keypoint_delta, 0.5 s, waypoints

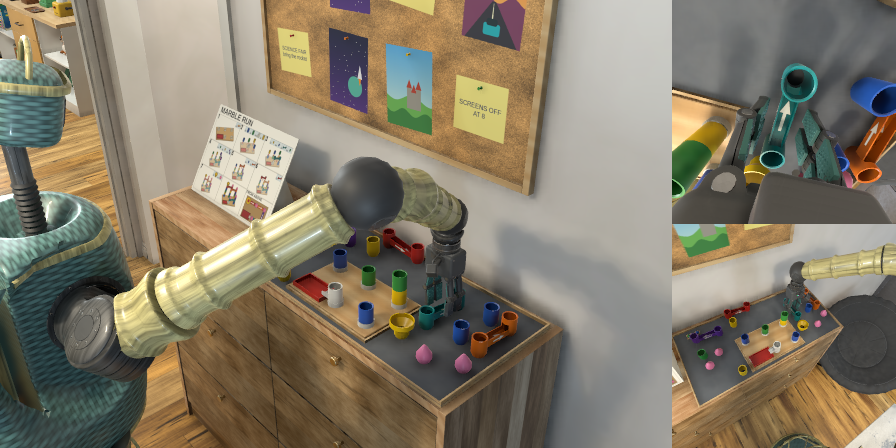R 229 970 1330, 0 100 -1, 65 -1 -76, 48. Base. Camera 1026, -1 49 87, 100 3 0

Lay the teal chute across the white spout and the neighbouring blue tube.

R500521499529500468472500534 B500500500
